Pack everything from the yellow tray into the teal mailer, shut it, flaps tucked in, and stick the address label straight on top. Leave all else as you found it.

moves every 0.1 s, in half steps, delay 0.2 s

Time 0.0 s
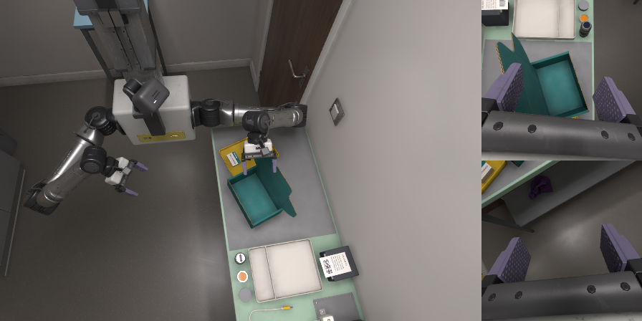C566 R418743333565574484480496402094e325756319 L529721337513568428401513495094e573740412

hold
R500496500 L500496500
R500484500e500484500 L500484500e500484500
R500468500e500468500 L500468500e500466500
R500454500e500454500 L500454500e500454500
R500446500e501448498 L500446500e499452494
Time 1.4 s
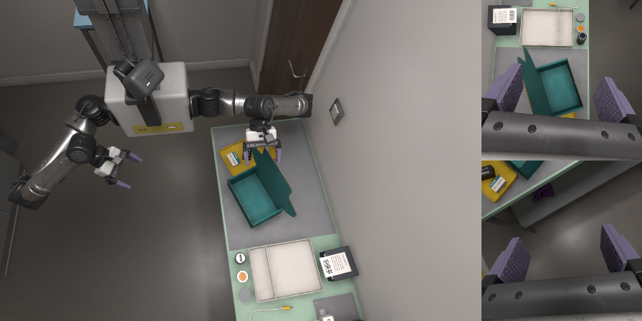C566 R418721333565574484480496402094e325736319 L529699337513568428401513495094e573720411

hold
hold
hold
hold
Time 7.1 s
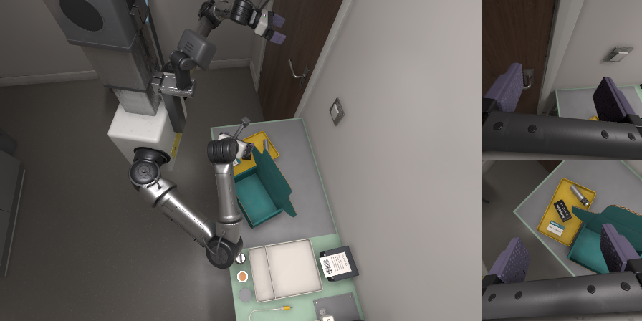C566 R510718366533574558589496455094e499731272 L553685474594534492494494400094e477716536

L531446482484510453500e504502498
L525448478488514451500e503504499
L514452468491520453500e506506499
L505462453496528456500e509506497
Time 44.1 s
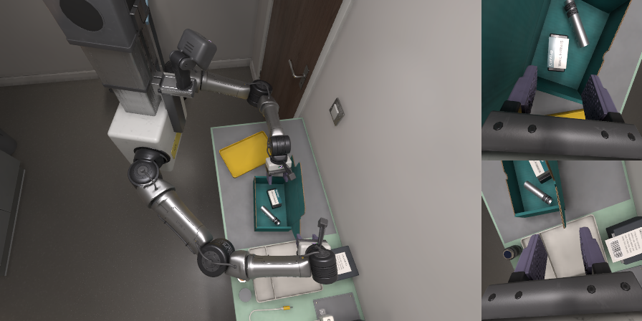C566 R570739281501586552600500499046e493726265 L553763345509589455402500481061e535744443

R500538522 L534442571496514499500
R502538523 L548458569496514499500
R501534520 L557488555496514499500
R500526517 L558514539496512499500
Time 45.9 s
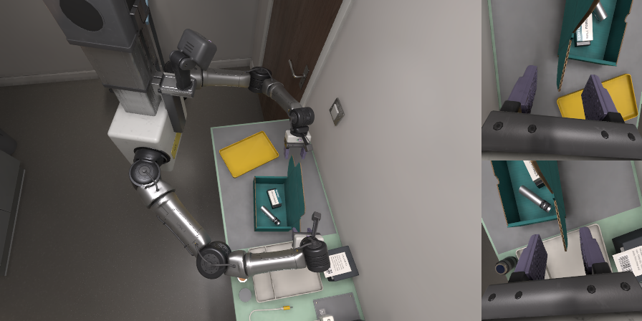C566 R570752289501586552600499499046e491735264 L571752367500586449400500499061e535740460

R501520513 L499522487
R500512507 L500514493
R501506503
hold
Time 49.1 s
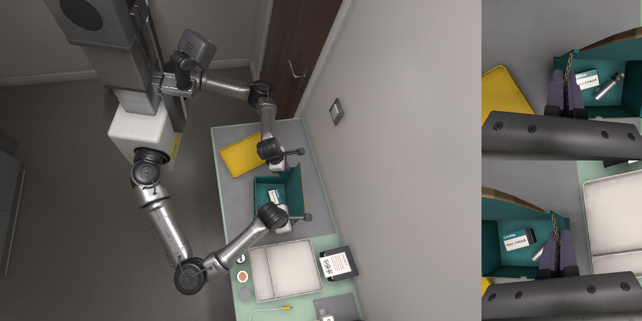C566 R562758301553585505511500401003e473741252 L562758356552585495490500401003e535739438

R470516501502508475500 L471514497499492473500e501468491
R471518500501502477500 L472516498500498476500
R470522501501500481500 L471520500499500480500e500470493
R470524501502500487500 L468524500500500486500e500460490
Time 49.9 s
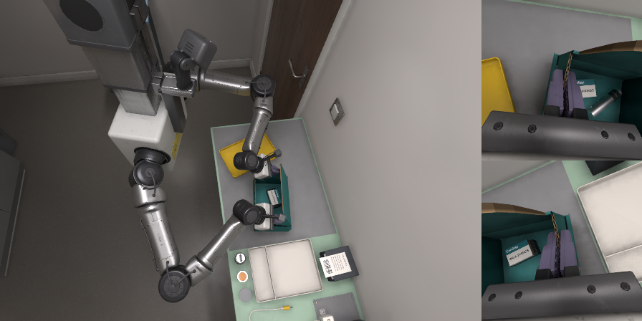C566 R552764302577564497495501400003e458745246 L552764354577564502505498400003e536723432

R478538500502498494500 L478536500499500494500e495480479
R480536501503500495500 L480534501499502494500e492484476
R486526500502500497500 L486526500499502497500e493482481
R492522502 L490520500500500500500e496492488
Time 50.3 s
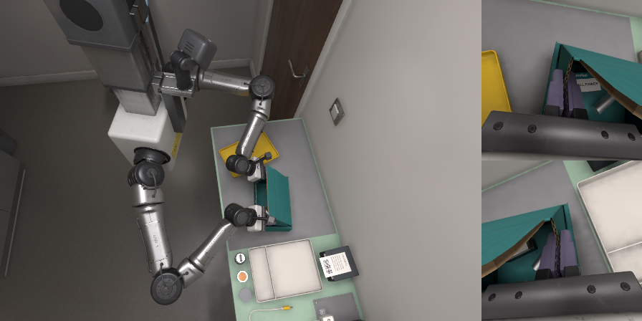C566 R547769302581558498496502400003e451747244 L547769354581558502505496400003e534719427

Le497494493
hold
R500506500501500503500 L497504501501500503500
R500506500
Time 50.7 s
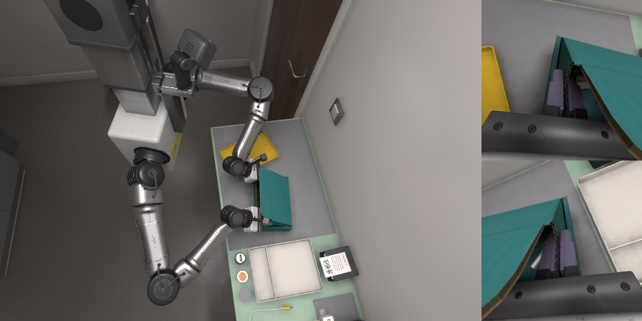C566 R545773302584555499496503400003e449748244 L545773354584555501504496400003e533715424

hold
R500506500501500503540
R500506500501500503540
R500506500501500503540
R500506500501500503540
R498504499499500504540
R494500501503496507540
R485492504503488509540
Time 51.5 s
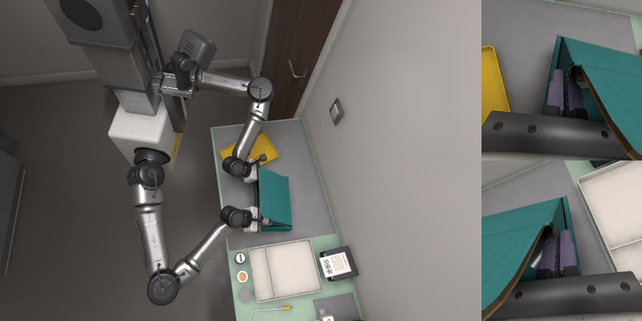C566 R545773302584555499497504400003e449748244 L545774354584555501504496400003e533715424

R472480505504480515540
R461472507507472522540
R456466509509466526540
R452462511508464527539
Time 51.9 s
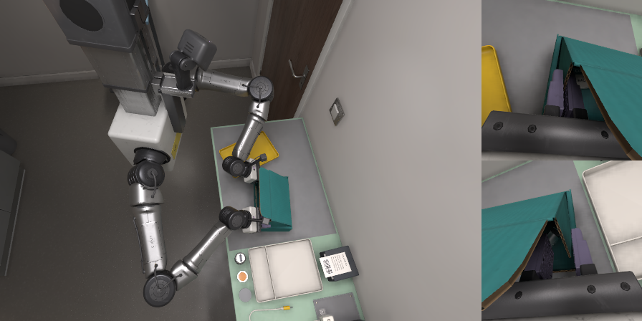C566 R541772303580560507504506400032e446744242 L545774355583555501504496400003e533715424

R451458512510462528500
R453456516511460529500
R455452520510458531500
R455448523510458531500
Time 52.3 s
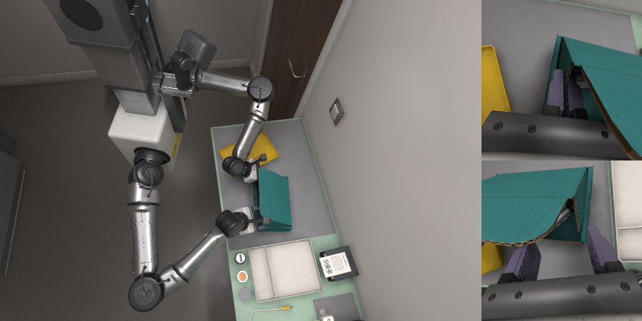C566 R531764305562573529527515405068e439735240 L545774354583555501504496400003e533715424

R457448524512456532500
R463452523512454532500
R471458521512454532500e555500511
R479466520512456532500
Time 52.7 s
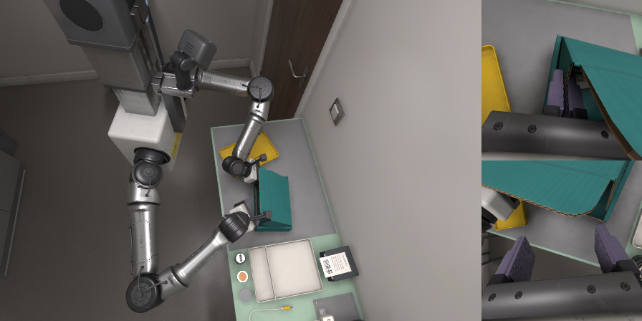C566 R522753309532580550549531418080e441732240 L544774354583555501504496400003e533715424

R488472518512456532500
R492476516510456531500
R496478517509456533500
R498478518509456533500
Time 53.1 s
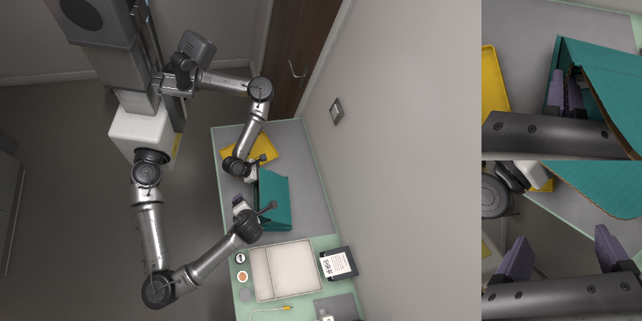C566 R517745314495579562563550441080e454734243 L544774354583555501504496400003e533715424

R506476523512456532500
R514476526512458532500
R519474530510458531500
R520474531509458530500e583492556
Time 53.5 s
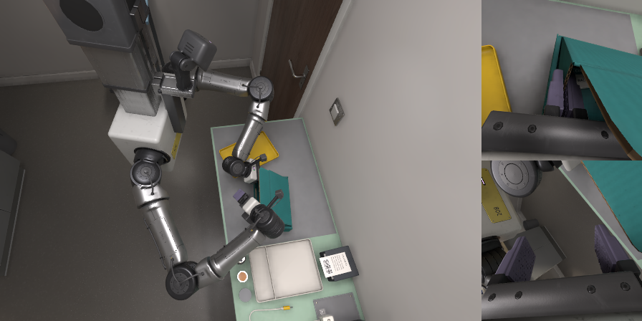C566 R517740317457568559564569467080e471736250 L544774354583555501504496400003e533715424

R520480528509464526500e561460541
R515486520507472519500e538426526 Le500502500
R513490513506478516500e527404521 Le500502500
R515496510504484512500e523408523
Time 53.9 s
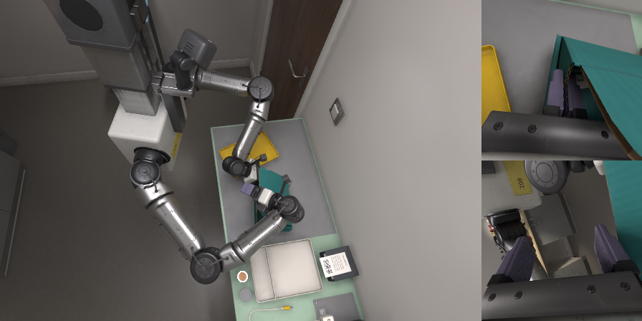C566 R521735324428552547554584490080e487734260 L544774355583555501504497400003e533715424

R517504507503490509500e519426525
R512510503501494506500e514456519
R507510500
R503506499
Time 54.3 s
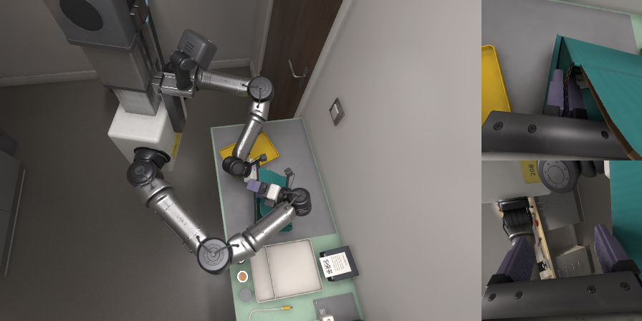C566 R524734326419543539547588499080e492716265 L544774354583555501504496400003e533715424

hold
hold
L502504501499500502540
L503504499499500502540
L500504500499500502540
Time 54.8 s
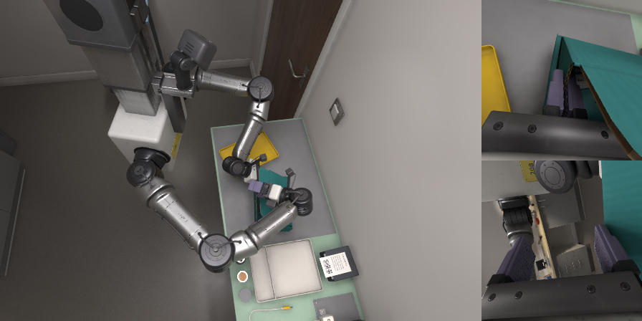C566 R525735326417542538545589500080e493714267 L544774354583555501504496400003e533715424

L499502502501500503540
L496498502498504506540
L491496503496510509540
L481494507492518516540
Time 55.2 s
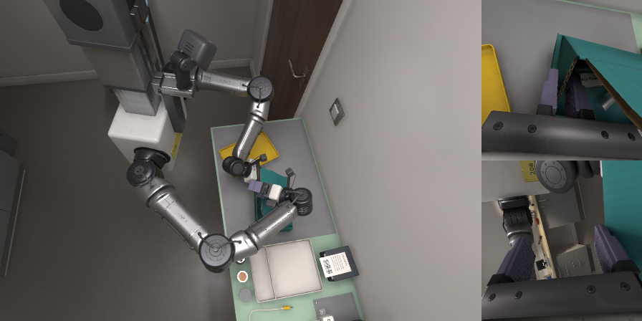C566 R525735326417542538545589500080e493714267 L544774355583556501504496400018e533716424

L474492509490526522540
L472490510488532525540
L472490513487532527536
L477486523487534530500
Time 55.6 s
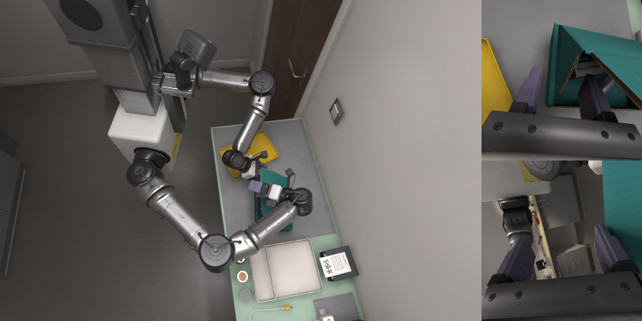C566 R525735326417542538545589500080e493714266 L541773356576564488492491401054e535714432

L487482537488536533500
L509478552485538533500e493492635
L530474559485538533500e481488642
L553476546485540533500e476490617
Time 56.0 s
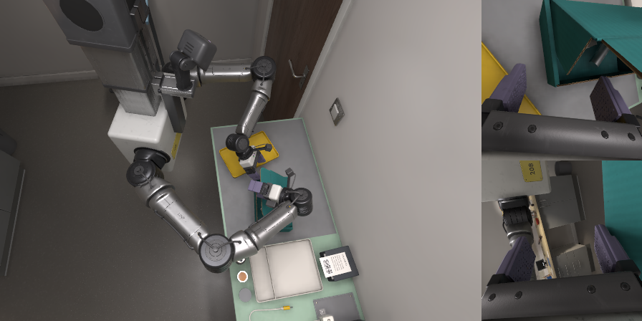C566 R525735326417542538545589500080e493714266 L536771359558575468474480406086e536714452

L571482524485538533500e482504573
L583488496485536533500e495520528
L586494476486536532500e509550487
L580504453485536529500e519572447
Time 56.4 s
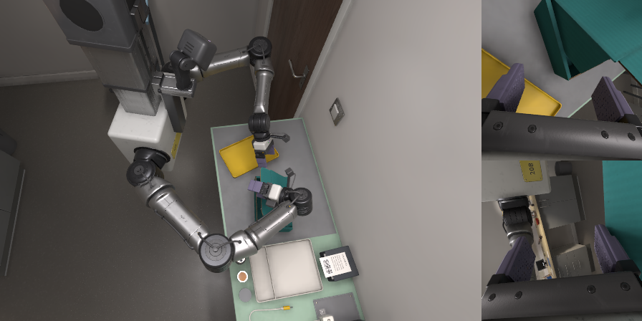C566 R525735326417542538545589500080e493714266 L546765370522581445454459421090e532713475

L571514434488532525500
L555522419487528523500
L542528410488526521500
L527534407491524520500
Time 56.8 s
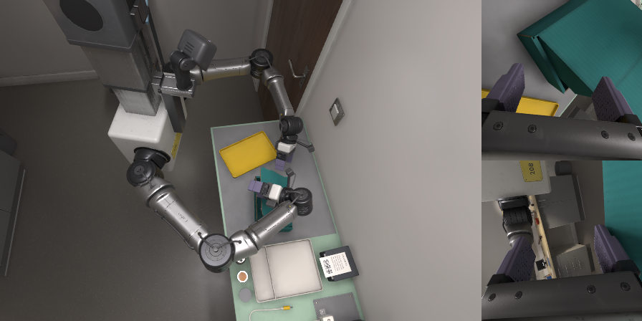C566 R525735326417542538545589500080e493714267 L562765363494577436448443436090e535726466

L517536407493524517500
L508530424494518513500
L504524445496512509500
L504518462497508508500
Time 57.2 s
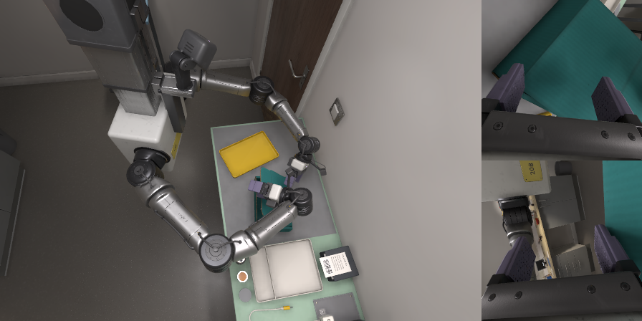C566 R525735326417542538545589500080e493714267 L571772343468568434448429452090e536737438

L504514466498508506500
L502514465498508506500
L495516472498506503500
L485518480498504503500
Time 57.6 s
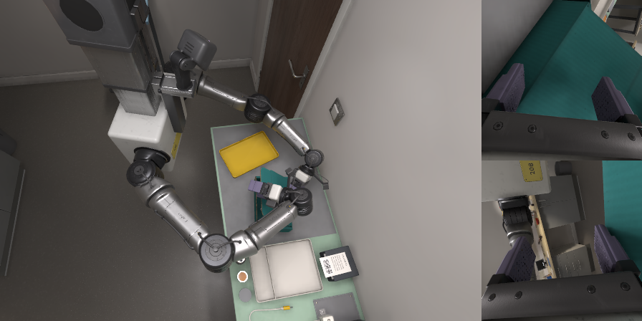C566 R525735326417542538545589500080e493714267 L572776333458563435449424459090e531740418

R496506502499500497500 L487516491
R492512502499500494500 L490510493
R486518500501500491500 L496506499
R481522499501500488500
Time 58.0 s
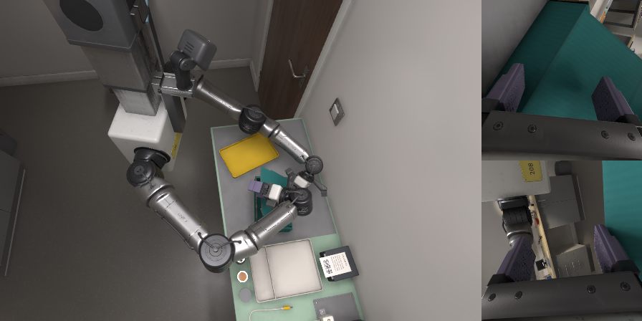C566 R525736326418543537546589500079e493714266 L570779328454561435450422462090e525741406

R478526500499500487500
R480526501500500486500
R480528501500500483500 L500502500500502500500
R483530500501500481500 L498502499501502498500
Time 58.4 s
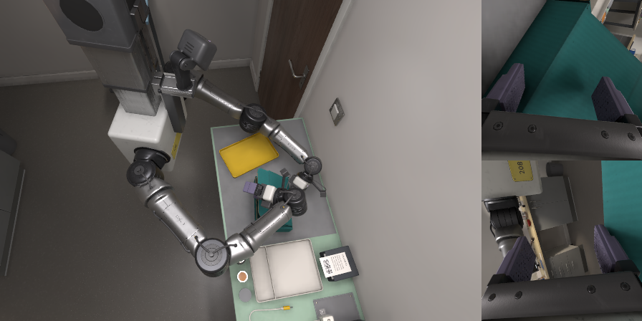C566 R521740326421549537553585500079e490715263 L569780328455561435450422462090e526741408

R483538500500500478500 L496500499499500497500
R484546502500502471500 L496500499499500497500
R487556501499502466500e471506478 L496500499499500497500
R494564498499502463500 L491502496499500497500
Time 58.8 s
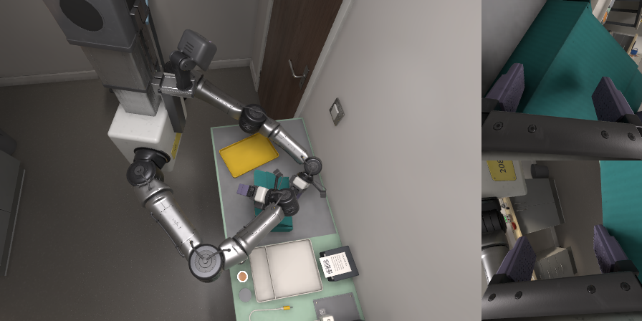C566 R517746326428559537564577500077e485717259 L570780328455562436448423462091e526741408

R506570499500502461500 L491502496499500497500
R513572502501502460500 L486502495501500498500
R519568501500502457500 L485502494501500498500e504510519
R522560500500502457500 L489500498499500497500e505512521
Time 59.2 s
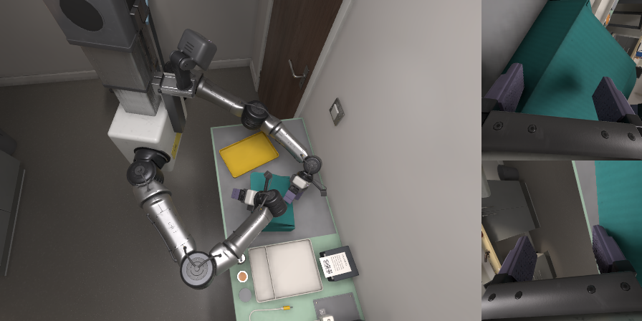C566 R515758326445575537581559501077e479719254 L570780329459564436444426462092e528741412

R524556500500502457500 L494500498498500492500
R522556500501500460500 L492502497499500487500
R520552499501500460500 L491502499500500483500
R519546501500500461500e479510488 L488504499500500478500
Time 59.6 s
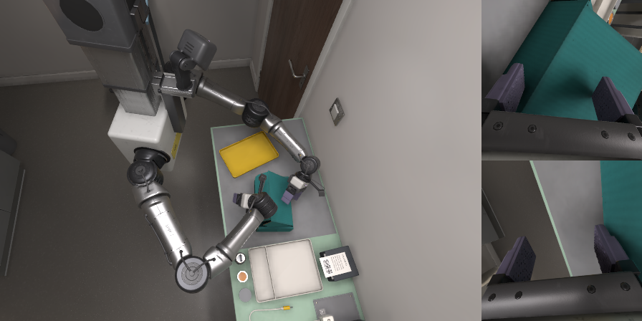C566 R519771326471588537595532500079e475723251 L569780328462567436441429462091e530743417

R514534500500500464500 L488506499499500473500
R509520501500500468500 L488508499501500467500
R500512500501500474500 L486512500500500464500
R494506501500500478500 L486514500500502464500
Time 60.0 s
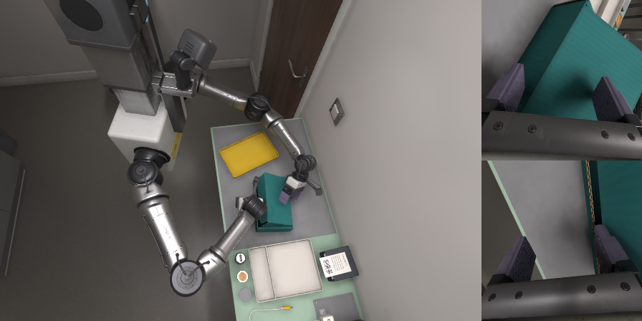C566 R523781326496593537600504500079e470726249 L567780328473571436431439462091e532742424

R493504500500500483500 L487514501500502471500
R496502499500500490500 L490512500502502479500
hold
R500498500499500497500 L494510501502502494500
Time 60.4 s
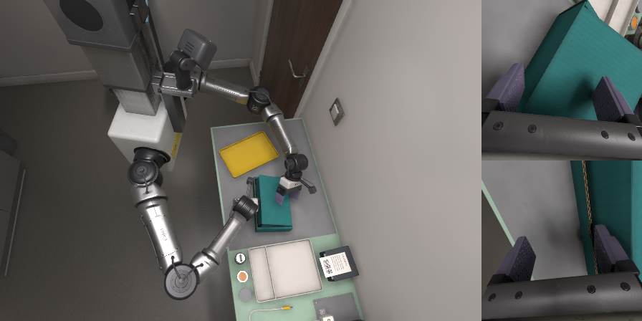C566 R522783326509592537599490500079e465728247 L566781328489575435420455462090e534740432

hold
hold
hold
hold
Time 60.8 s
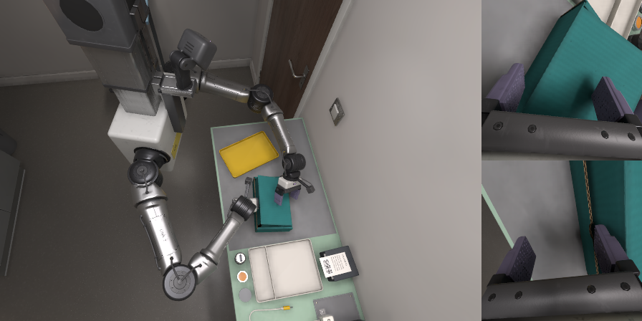C566 R521784326512592537599486500079e465728246 L565781328494576435417460462090e535739433

R497490498500500500460
R491482496500500500460 L493510500503500495500
R483466486501502498460 L493512500502498489500
R476458474 L494508498501496484500
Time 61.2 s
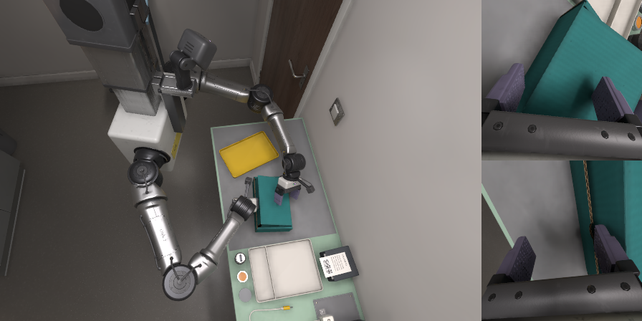C566 R521783326512592537599487500079e464728246 L565781328493576435417460462090e535739433

R487458462508510503460 L494508501502498479500
R506464458514518507467 L496508499501498474500
R528476459522528510500 L497512501501500469500
R544488460531536511500 L497512501501500469500
